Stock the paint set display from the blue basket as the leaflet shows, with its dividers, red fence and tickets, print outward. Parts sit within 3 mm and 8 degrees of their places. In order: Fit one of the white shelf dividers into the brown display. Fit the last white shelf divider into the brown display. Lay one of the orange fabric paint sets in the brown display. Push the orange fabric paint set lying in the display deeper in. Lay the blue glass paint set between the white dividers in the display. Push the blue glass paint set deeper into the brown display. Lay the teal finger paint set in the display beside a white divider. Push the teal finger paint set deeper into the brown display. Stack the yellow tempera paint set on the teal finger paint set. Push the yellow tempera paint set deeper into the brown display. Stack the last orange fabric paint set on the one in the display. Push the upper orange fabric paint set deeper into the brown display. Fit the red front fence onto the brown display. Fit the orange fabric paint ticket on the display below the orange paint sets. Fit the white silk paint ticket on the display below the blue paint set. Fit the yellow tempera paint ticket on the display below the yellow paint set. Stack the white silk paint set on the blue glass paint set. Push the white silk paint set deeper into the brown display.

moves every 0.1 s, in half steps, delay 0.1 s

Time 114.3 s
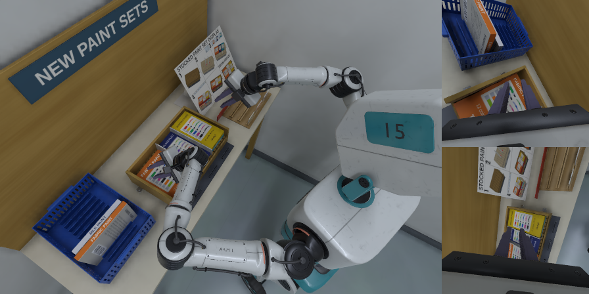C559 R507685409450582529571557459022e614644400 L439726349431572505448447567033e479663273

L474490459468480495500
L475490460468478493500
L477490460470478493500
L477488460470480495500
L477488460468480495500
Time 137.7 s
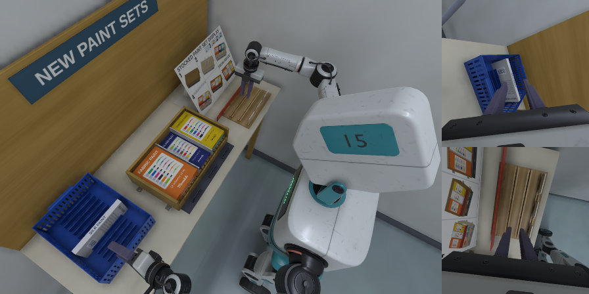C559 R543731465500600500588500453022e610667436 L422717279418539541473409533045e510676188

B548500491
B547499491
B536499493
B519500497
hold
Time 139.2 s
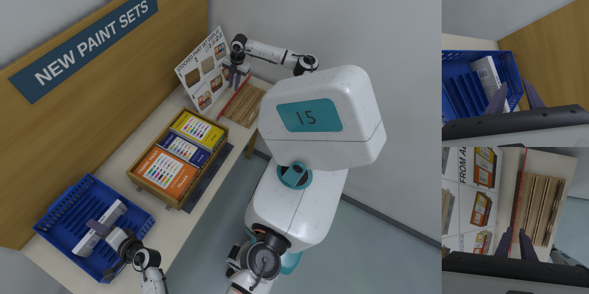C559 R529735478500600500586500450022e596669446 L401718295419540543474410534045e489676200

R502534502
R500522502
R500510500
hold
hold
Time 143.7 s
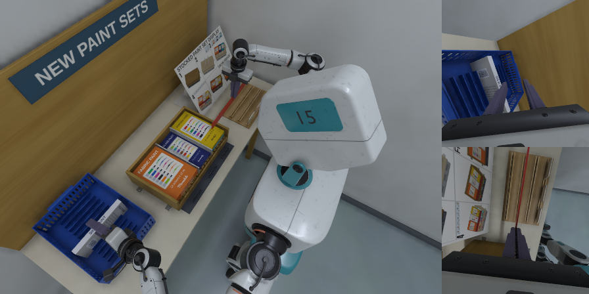C559 R525722447500600501586500449003e600665445 L401718295419540543474410534045e489676200

R469500399
R469498399
R467500397
R467500397
R467498399
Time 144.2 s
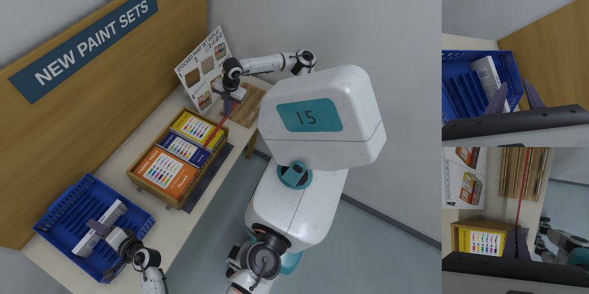C559 R517722419500600501586500449003e587661444 L401718295419540543474410534045e489676200

R469498399e435478486
R469500399e431476482
R469500401e426478475
R469500399
R467500399
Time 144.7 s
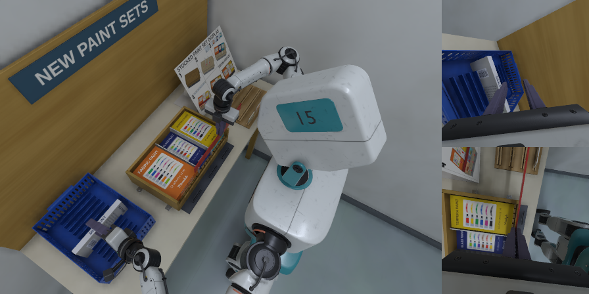C559 R508722392500600501586500449003e566655438 L401718295419540543474410534045e489676200

R467504401
R468514409
R468538431
R472560455
R476570476e467524483
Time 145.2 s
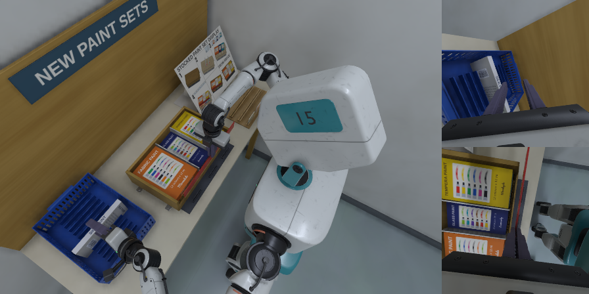C559 R500730370501600500586500449003e547656428 L401718295419540543474410534045e489676200

R481566488e479522490
R486548495e484526495
R492528497e492516497
R496512500
hold
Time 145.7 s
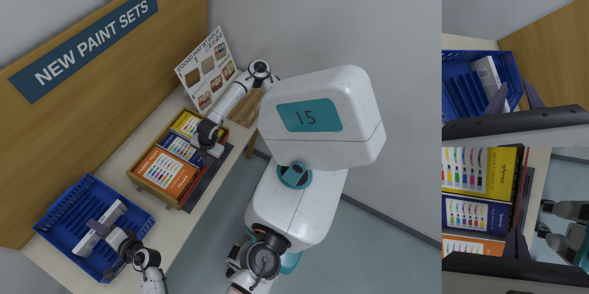C559 R496741368500600500586500449003e543661426 L401718295419540543474410534045e489676200

R500498500
hold
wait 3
R500502502500502500500
R498502504500504500500
R493504505
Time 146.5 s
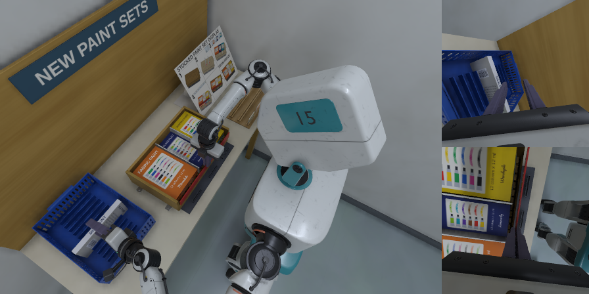C559 R496741369500600500586500448003e543661426 L401718295419540543474410534045e489676200

R491504505500502500500
R492502499
R492502495
R494502497
R492500499500498502500
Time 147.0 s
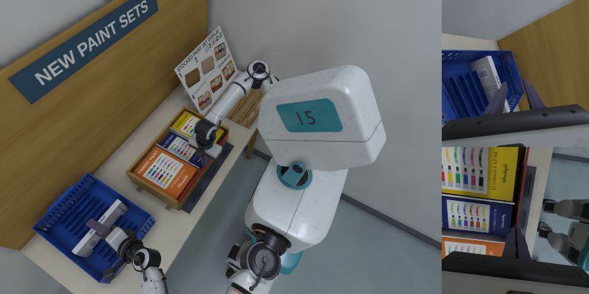C559 R494742369500600500585500448003e542662425 L402717295419540543474410534045e489676200

R490500501500496502500
R490500501
hold
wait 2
R498498498
R498498502
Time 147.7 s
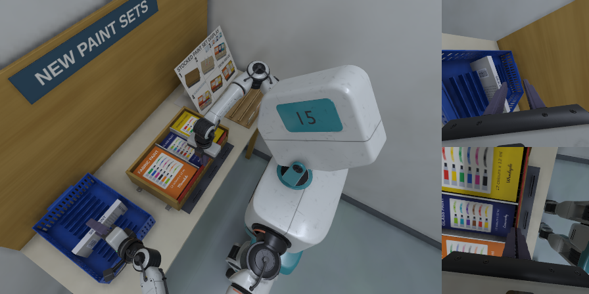C559 R493742370500600500586500449003e542662425 L401717295419540543474410534045e489676200

R500500502
R500504502500500500500
R502506500
R500508500
R500510500
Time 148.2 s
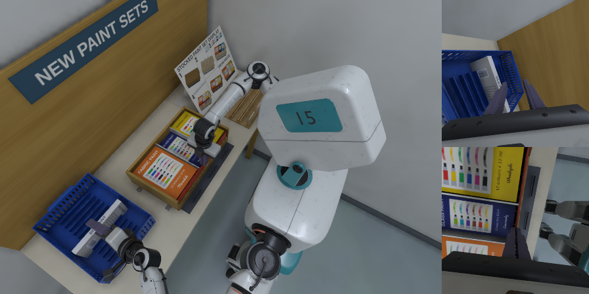C559 R493743370500600500586500449003e542663426 L401718295419540543474410534045e489676200

R500510500
R500508500
R500506500
R500504500
hold
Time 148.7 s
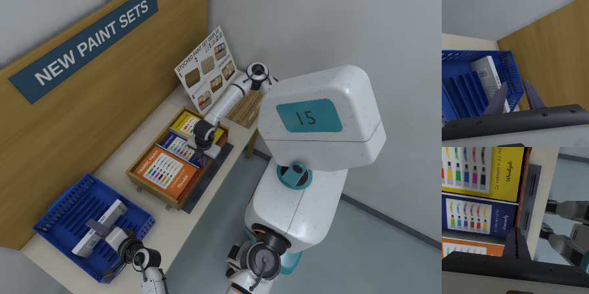C559 R493745370500600500586500449003e542664426 L401718295419540543474410534045e489676200

hold
R500500502500500500511
R500498502
R500498500
R500494500
R500474500
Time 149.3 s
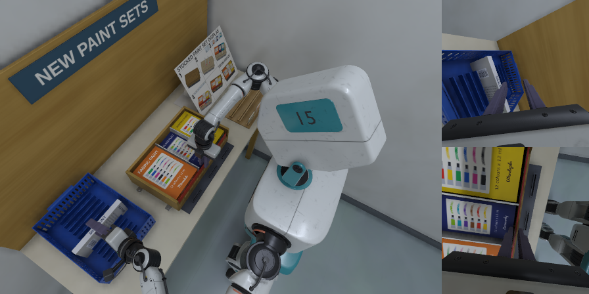C559 R493745370500600500586500449014e542664426 L401718295419540543474410534045e489676200

R504452502500500500508
R517436518502500498500
R531432539
R547454562504500496500
R559484580507500495500
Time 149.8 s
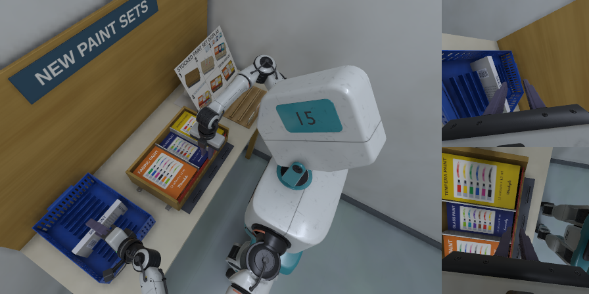C559 R499730379501600502586501449022e551657431 L401718295419539543474410534045e489676200

R565498584507500495500e576494543
R565498584509500495500
R565498584509500495500
R565500584509500495500
R565498584507500495500
